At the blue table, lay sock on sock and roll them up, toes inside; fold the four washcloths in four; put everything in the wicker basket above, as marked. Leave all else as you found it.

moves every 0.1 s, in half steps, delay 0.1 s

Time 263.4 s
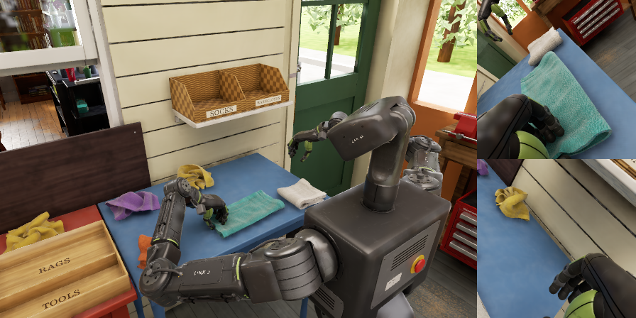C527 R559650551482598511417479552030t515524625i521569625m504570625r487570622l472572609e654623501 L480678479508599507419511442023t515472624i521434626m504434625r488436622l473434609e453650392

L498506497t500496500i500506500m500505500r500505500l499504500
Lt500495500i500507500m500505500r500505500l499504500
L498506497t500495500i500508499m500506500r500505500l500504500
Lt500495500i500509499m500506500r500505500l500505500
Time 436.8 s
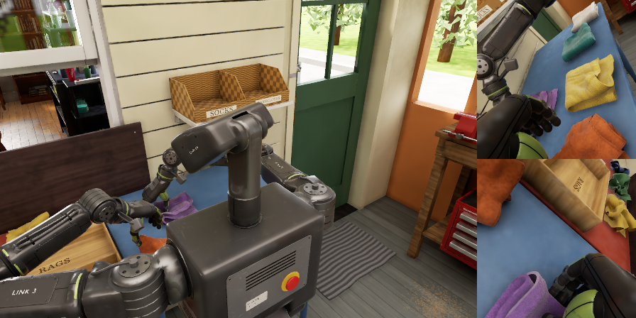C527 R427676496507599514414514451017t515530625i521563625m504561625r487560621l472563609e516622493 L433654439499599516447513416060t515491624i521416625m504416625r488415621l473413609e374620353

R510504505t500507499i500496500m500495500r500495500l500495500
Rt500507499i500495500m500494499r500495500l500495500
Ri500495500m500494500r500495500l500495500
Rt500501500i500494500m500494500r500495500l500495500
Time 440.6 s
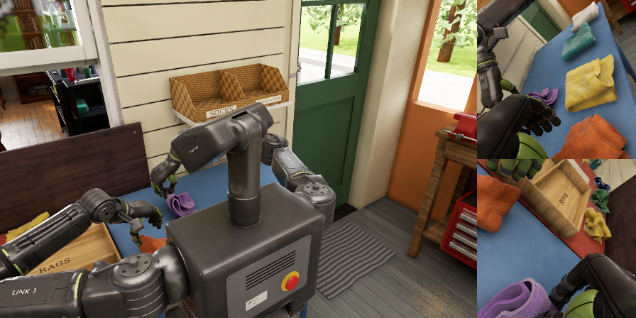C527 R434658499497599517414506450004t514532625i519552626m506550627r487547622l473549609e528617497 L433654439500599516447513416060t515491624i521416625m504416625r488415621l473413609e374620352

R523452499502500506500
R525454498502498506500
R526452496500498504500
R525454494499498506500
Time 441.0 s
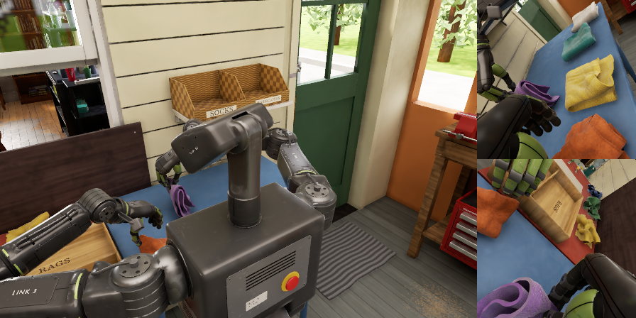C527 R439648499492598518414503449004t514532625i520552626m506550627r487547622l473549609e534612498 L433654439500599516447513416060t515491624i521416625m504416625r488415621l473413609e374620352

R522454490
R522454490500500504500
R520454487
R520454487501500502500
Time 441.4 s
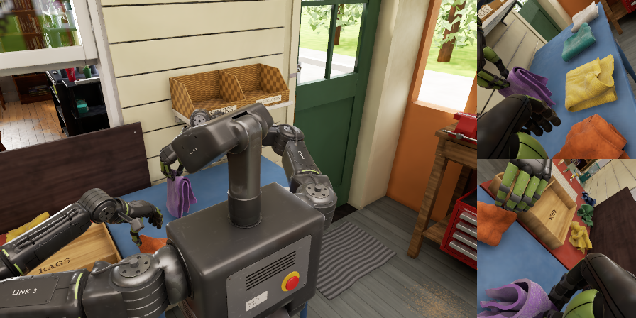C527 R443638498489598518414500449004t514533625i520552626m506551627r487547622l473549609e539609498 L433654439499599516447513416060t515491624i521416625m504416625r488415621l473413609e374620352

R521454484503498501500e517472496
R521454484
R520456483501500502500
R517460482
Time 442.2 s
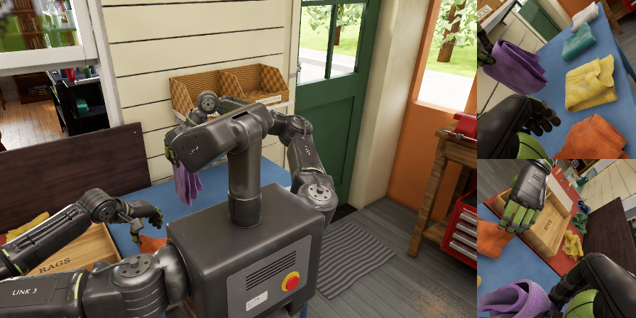C527 R450622492487597521414500448004t514533625i520552626m506551627r487547622l473549609e545601497 L433654439499599516447513416060t515491624i521416625m504416625r488415621l473413609e374620353

hold
hold
hold
hold
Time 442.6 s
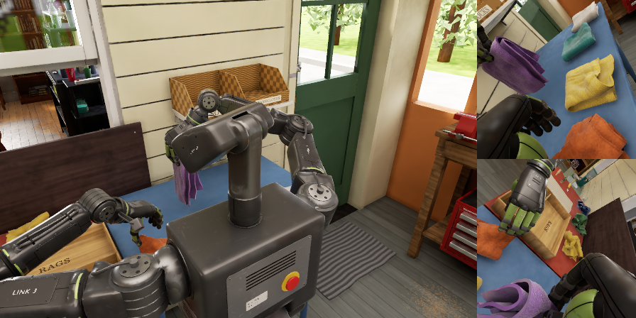C527 R450621491487597521414500448004t514533625i520552626m506551627r487547622l473549609e545600497 L433654439499599516447513416060t515491624i521416625m504416625r488415621l473413609e374620353

hold
hold
hold
hold
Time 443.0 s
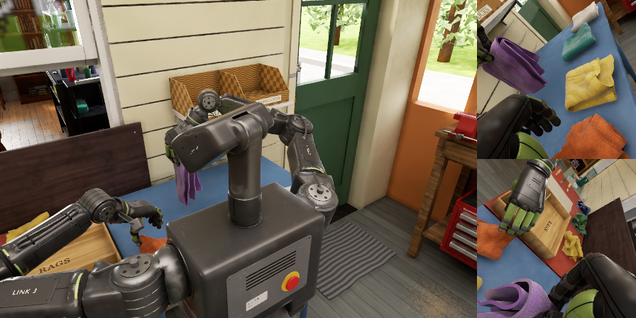C527 R450621491487597521414500448004t514533625i520552626m506551627r487547622l473549609e545600497 L433654439499599516447513416060t515491624i521416625m504416625r488415621l473413609e374620353

hold
hold
hold
R502498499
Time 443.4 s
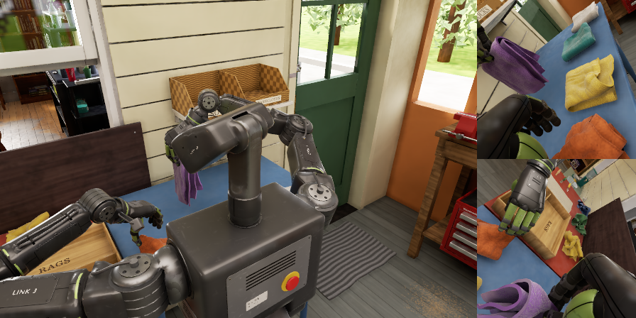C527 R450621491487597521414500448004t514533625i520552626m506551627r487547622l473549609e545600497 L433654439499599516447513416060t515491624i521416625m504416625r488415621l473413609e374620353

hold
hold
hold
hold
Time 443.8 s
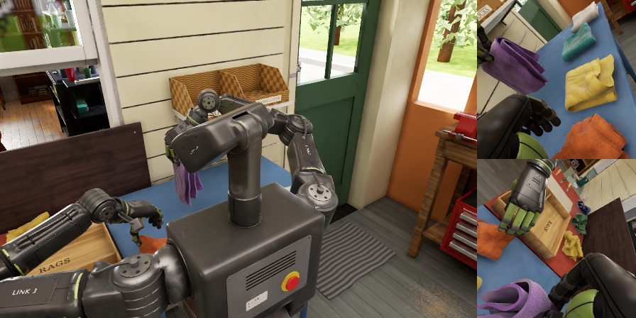C527 R450621491487597521414500448004t514533625i520552626m506551627r487547622l473549609e545600497 L433654439499599516447513416060t515491624i521416625m504416625r488415621l473413609e374620353

hold
hold
hold
hold
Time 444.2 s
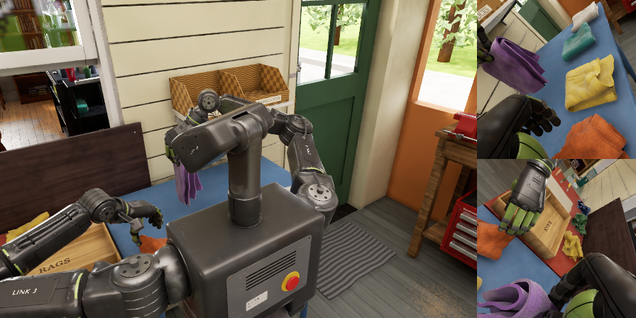C527 R450621491487597521414500448004t514533625i520552626m506551627r487547622l473549609e545600497 L433654439499599516447513416060t515491624i521416625m504416625r488415621l473413609e374620353

hold
hold
hold
hold
hold
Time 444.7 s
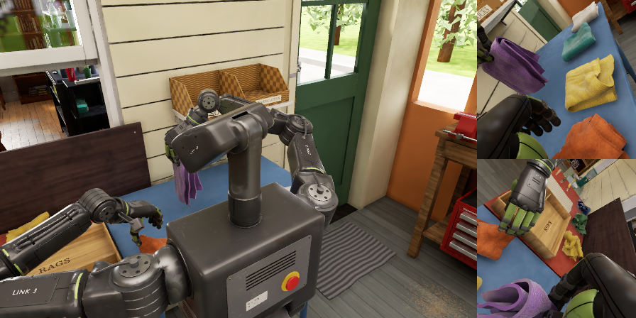C527 R450621491487597521414500448004t514533625i520552626m506551627r487547622l473549609e545600497 L433654439499599516447513416060t515491624i521416625m504416625r488415621l473413609e374620353

hold
hold
hold
Li500499500
Lt500508501i500490499m500495500r500499500
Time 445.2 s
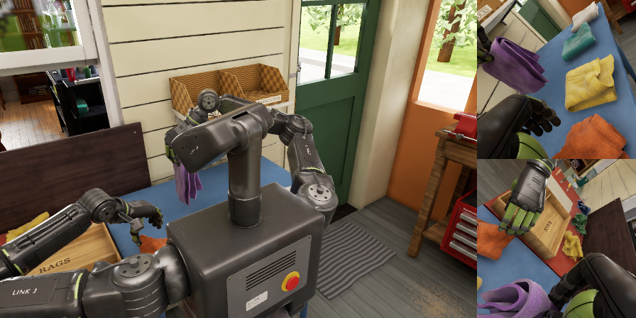C527 R450621491487597521414500448004t514533625i520552626m506551627r487547622l473549609e545600497 L433654439499599516447513416060t515491624i521416625m504416625r488415621l473413609e374620353

Lt497523497i500478495m500481497r500489499l499495499
Lt500536489i500467489m500469492r500475495l499485495
Lt500533484i500470486m500464485r500466489l498475487
Lt501522485m500476488r500468485l498471478
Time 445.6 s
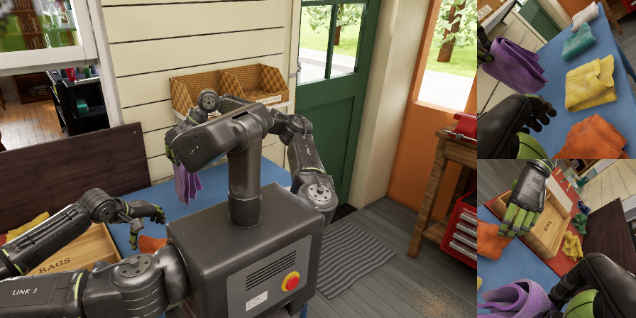C527 R450621491487597521414500448004t514533625i520552626m506551627r487547622l473549609e545600497 L433654439499599516447513416096t514514622i521393620m504397622r488402620l472406607e374620353

Lt500509492i500488492m500488493r500480489l498479482
Lt501504496m500494496r500490494
Lt501501498l499495494
Lt500495504i500509507m501509507r500509507l502509509
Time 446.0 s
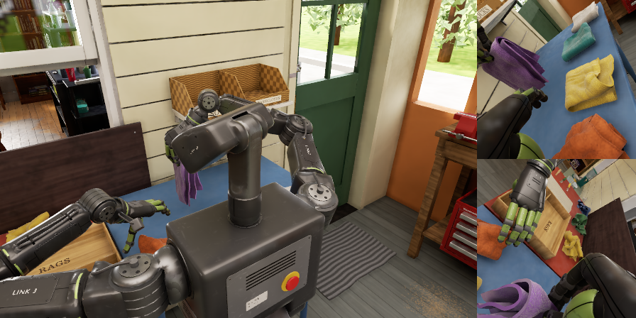C527 R450621491487597521414500448004t514533625i520552626m506551627r487547622l473549609e545600497 L433654439499599516447513416096t515535607i521371608m503371609r488370605l470376585e374620353

L506502501t500488509i500513510m501512510r500513510l502509510
L508508502497500499500i500513510m500512510r500512509l502509509
L512516504493500500500t500491506i500505504m500505504r500505504
L516522506491500501500t500498503i500501500m500501500r500503502
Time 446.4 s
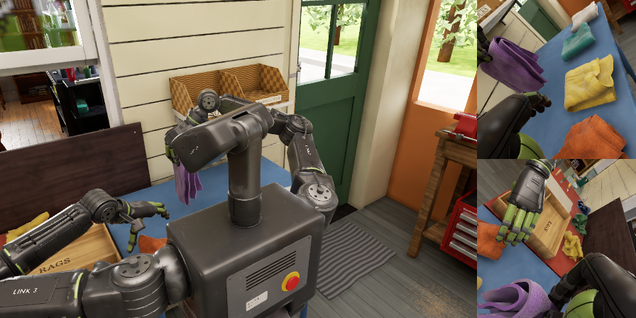C527 R450621491487597521414500448004t514533625i520552626m506551627r487547622l473549609e545600497 L434655439500599515447513416096t515526615i521382617m504382618r488381614l472385594e374620354

L516526506492498503500t500499500i500504501m500503500
L515526505492498503500t500504497i500501501m500501501
L512528504492500503500t500501499
L509530504492500503500t500496502i500499499
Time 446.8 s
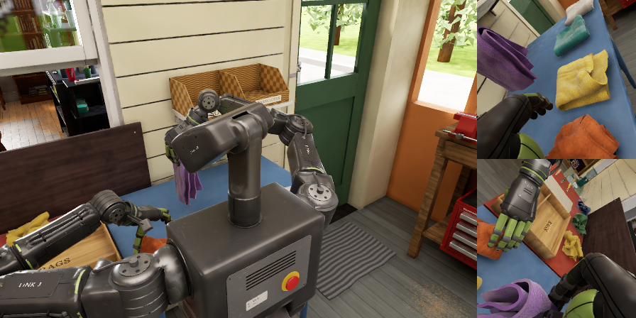C527 R450621491487597521414500448004t514533625i520552626m506551627r487547622l473549609e545600497 L437661441498600509448506415096t515523617i521386619m504385620r488384616l472387596e374622360

L508530502494500502500t500487505i500506502m500504501
L507528503496500500500t500499500i500500501m500500499
L506528501t500503499i500498500m500499500
L504524500498500501500
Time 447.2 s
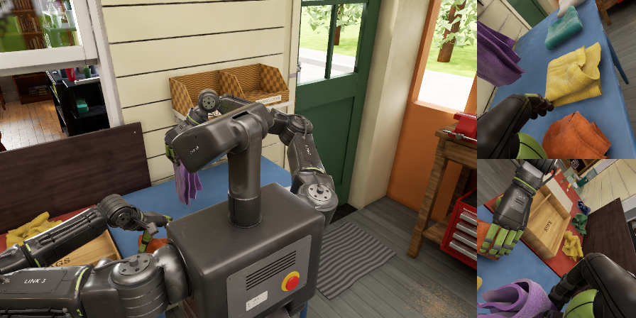C527 R450621491487597521414500448004t514533625i520552626m506551627r487547622l473549609e545600497 L438668441498600503448502415096t515516619i521388620m504386621r488384616l472387596e374625364

L504518500
L503510501498500501500
L502504499
hold
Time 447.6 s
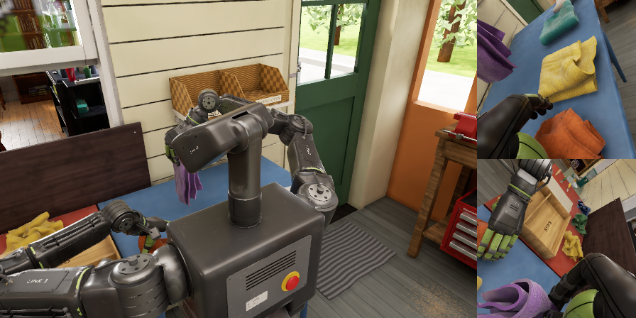C527 R450621491487597521414500448004t514533625i520552626m506551627r487547622l473549609e545600497 L439672441497600502448500415096t515521618i521385619m504384621r488384616l472387596e374627366

hold
hold
L502504499502500499500
L500510500501500497500
L499516498501500497500
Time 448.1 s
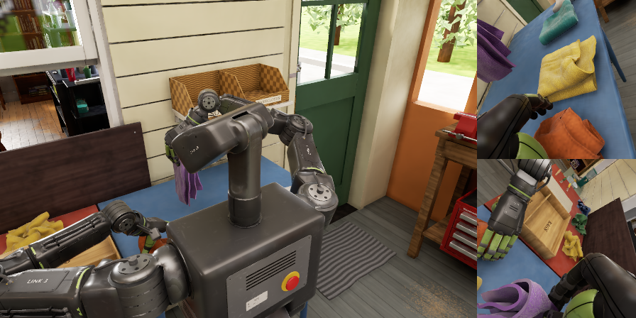C527 R450621491487597521414500448004t514533625i520552626m506551627r487547622l473549609e545600497 L439673441498600502448501415096t515521618i521385619m504384621r488384616l472387596e375628365

L501518497501498497500
L501518497501498497500
L500514500502500499500
L500506500502500499500
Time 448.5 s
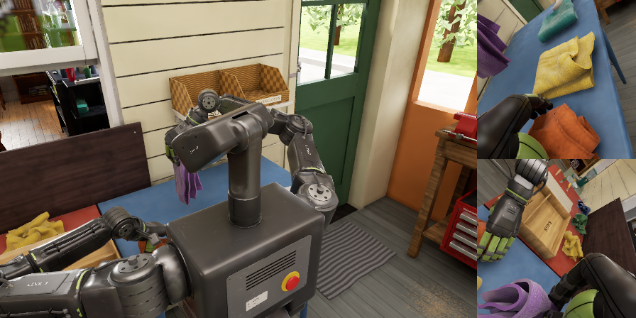C527 R450621491487597521414500448004t514533625i520552626m506551627r487547622l473549609e545600497 L439677441500600503449502414096t515521618i521385619m504384621r488384616l472387596e375629364

hold
hold
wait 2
L502500499
hold
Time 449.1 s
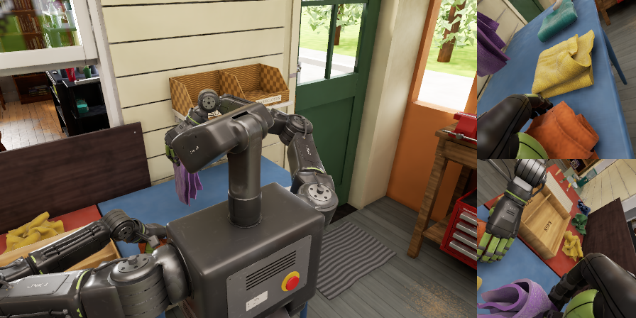C527 R450621491487597521414500448004t514533625i520552626m506551627r487547622l473549609e545600497 L439678441500600503449503414096t515521618i521385619m504384621r488384616l472387596e375630363

L502500499
L502500499
hold
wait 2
Lt500490506i500513507m500513505r500512505l500510507
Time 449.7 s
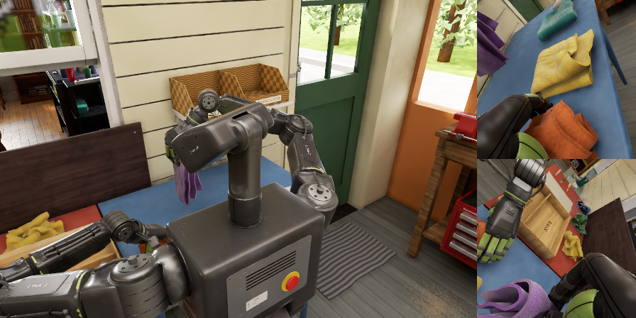C527 R450621491487597521414500448004t514533625i520552626m506551627r487547622l473549609e545600497 L439679441500600503449503414096t515521618i521385619m504384621r488384616l472387596e375630363

Lt500489506
Lt500487505i500515504m500512503r500511504l500511507
Lt500487502i500512501m500511501r500511501l500509505
L502500499i500511500m500512500r500513500l500508504
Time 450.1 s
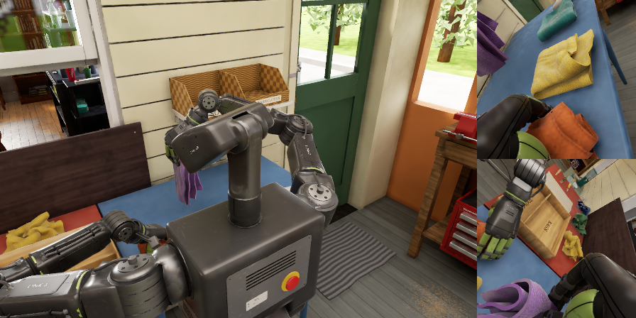C527 R450621491487597521414500448004t514533625i520552626m506551627r487547622l473549609e545600497 L439678441500600503449503414094t515509624i521401626m504399625r488397621l472399604e375630363

Lt500496500i500509500m500512500r500512500l500510504
Lt500501500i500505500m500505500r500505500l500504502
L502500499t500495500i500503500m500504500r500504500l500503501
Ll500502501
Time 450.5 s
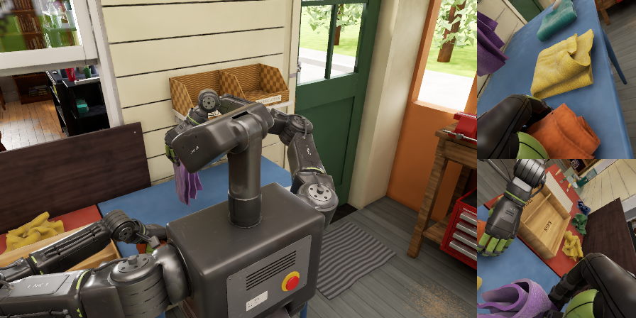C527 R450621491487597521414500448004t514533625i520552626m506551627r487547622l473549609e545600497 L439679441500600503449503414078t515503624i521411625m504410625r488410621l472408608e375630363

L502502499
Lt500493500
L502500499t500492501
Lt500496501r500504500l500503500
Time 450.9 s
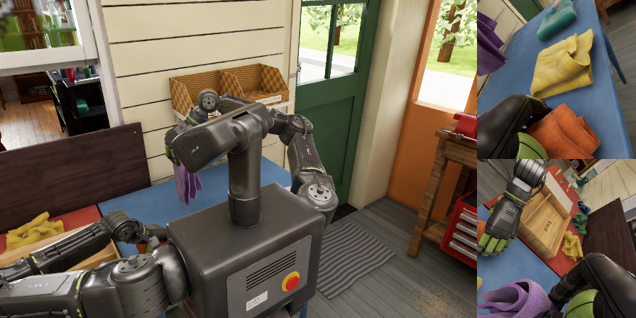C527 R450621491487597521414500448004t514533625i520552626m506551627r487547622l473549609e545600497 L439679441500600503449503414074t515501624i521412625m504412625r488412621l472410609e375630363

Lt501486501i500507500m500504500r500506500l500506500
Lt501475499i500512499m500507499
L502500499t502470498i500513499m500508499
Lt501478497i500510499m500508499r500506500l500504500
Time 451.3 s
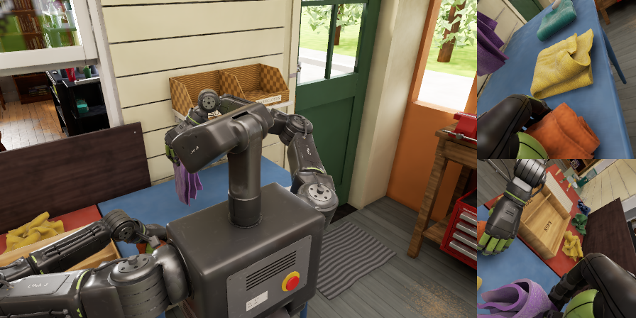C527 R450621491487597521414500448004t514533625i520552626m506551627r487547622l473549609e545600497 L439678441500600503449502414060t515492625i521419625m504416625r488417621l472416609e375630363

L502500499t501490498i500508499m500509500r500511500l500510500
Lt500499500i500506500m500508500r500512500l500512500
L502498499t499503501m500506500r500509500l500509500
Lr500507500l500506500
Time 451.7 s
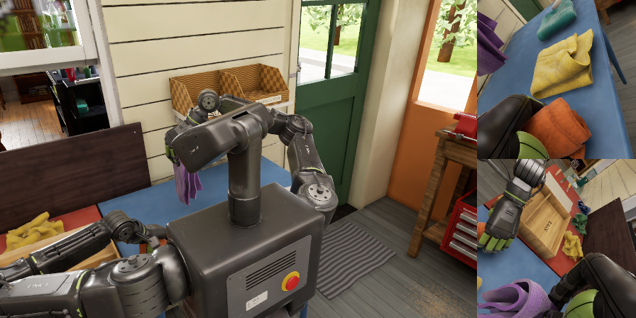C527 R450622491487597521414500448004t514533625i520552626m506551627r487547622l473549609e545600497 L439679441500600503449503414029t516472623i521430624m504426624r488427621l472426609e375630363

L502500499t499503501m500503501l500504500
Lt500503501r500504500l500503500
Ll500503500
Lm500502500r500503500
Li500501501l500502500
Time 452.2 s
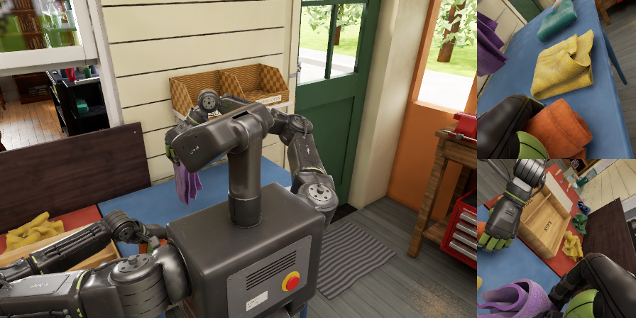C527 R450621491487597521414500448004t514533625i520552626m506551627r487547622l473549609e545600497 L439679442500600503449503414029t516475624i521431625m504431625r488435622l472433609e375630363

R501498497
Li500502500r500502500l500501500
Lm500501500l500502500
Lr500502500
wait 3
L499498498m500501500
L499494498
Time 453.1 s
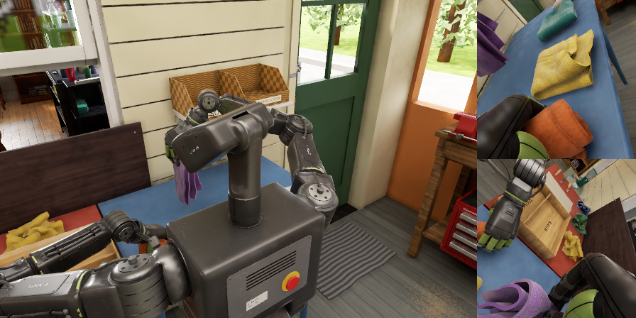C527 R450621491487597521414500448004t514533625i520552626m506551627r487547622l473549609e545600497 L439678441500600503449503414028t516476624i521433625m504433625r488438622l473437609e375630363

L502486499502500499500t499501500
L502478499i500501500
L502474499503500501500
L502474499504500500500
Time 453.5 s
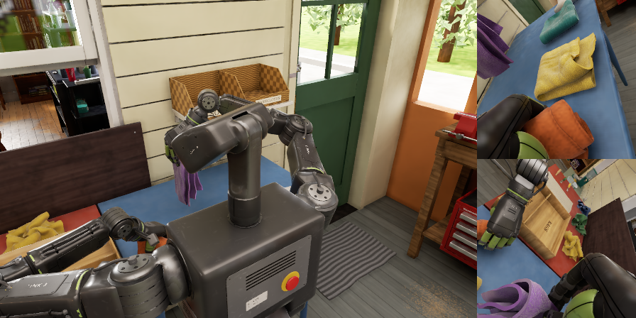C527 R450621491487597521414500448004t514533625i520552626m506551627r487547622l473549609e545600497 L439676441501600504449504414030t515478624i521433625m504433625r488438622l473437609e375629363

L502474499503500498500
L502474499503498498500
L499474498503498498500
L497474499503498498500
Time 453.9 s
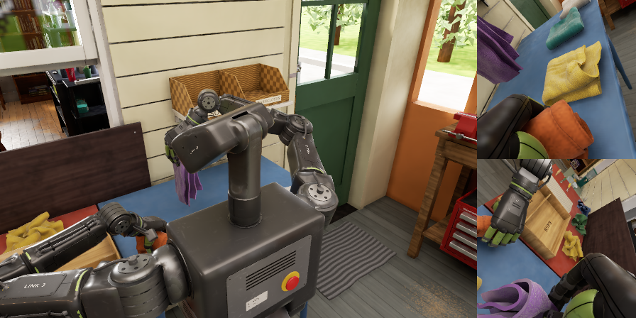C527 R450621491487597521414500448004t514533625i520552626m506551627r487547622l473549609e545600497 L438670442502600507450507414029t515478624i521433625m504433625r488438622l473437609e374627361

L498474501503498498500
L500478500503496498500
L500482500
L499488498
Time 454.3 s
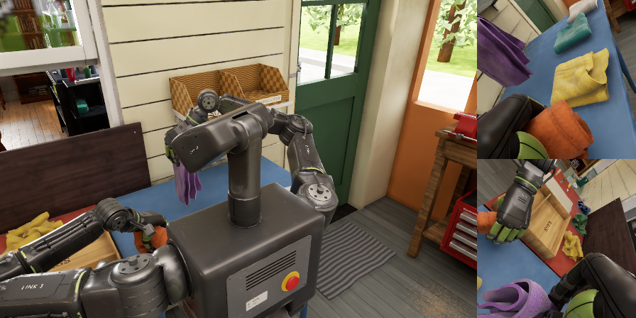C527 R450621491487597521414500448004t514533625i520552626m506551627r487547622l473549609e545600497 L438666442503600509451510413029t515478624i521433625m504433625r488438622l473437609e374626360

L502494499502500499500
L502498499
hold
hold
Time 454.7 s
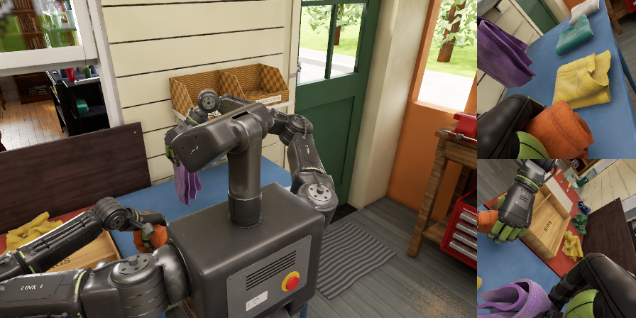C527 R450621491487597521414500448004t514533625i520552626m506551627r487547622l473549609e545600497 L438665442504599510452511413029t515478624i521433625m504433625r488438622l473437609e374625359

L500492500
L497484499501498502500
L493474500501494502500
L490466499502492499500
L484456501502490499500
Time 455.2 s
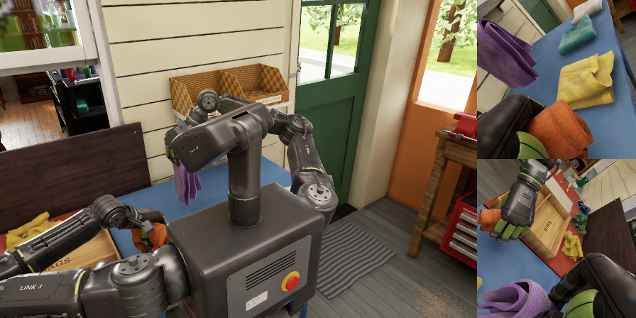C527 R450621491487597521414500448004t514533625i520552626m506551627r487547622l473549609e545600497 L437662442503599511453511412029t515478624i521433625m504433625r488438622l473437609e374624359

L479448501502490499500
L475442502502488499500
L473440503503486501500
L473440503503486501500
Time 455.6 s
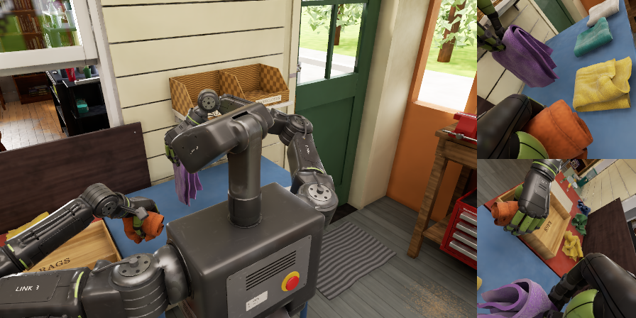C527 R450621491487597521414500448004t514533625i520552626m506551627r487547622l473549609e545600497 L431650443503599512462513408029t515478624i521433625m504433625r488438622l473437609e374619356

L472442504502486499500e501472490
L470444505502482499500
L468444506502480499500
L468444509500478500500
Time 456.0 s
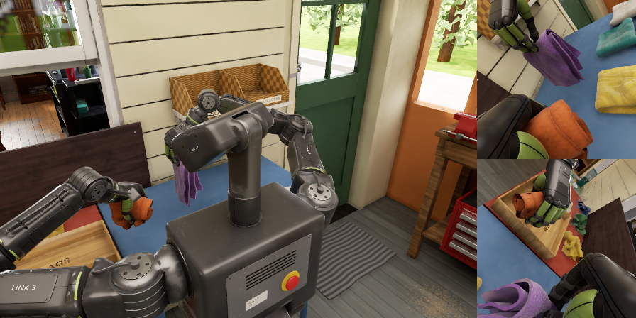C527 R450621491487597521414500448004t514533625i520552626m506551627r487547622l473549609e545600497 L425639444502599514472514405029t515478624i521433625m504433625r488438622l473437609e374615355

L468444509499478498500
L468444509499478498500
L465446508500478500500
L463448509500478500500
